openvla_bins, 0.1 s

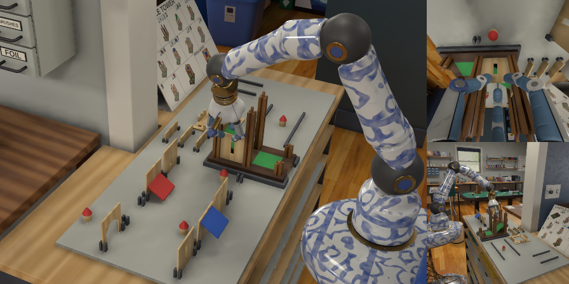R 43 -26 1546, 9 56 82, -58 -64 50, 25, tips 0 -21 147, 18 10 147, -18 10 146. Base. Camera 991, 4 -82 -57

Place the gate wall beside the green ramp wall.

117 128 113 128 128 128 46 128 128 128 128 128 128 128 128 128 128 128 128
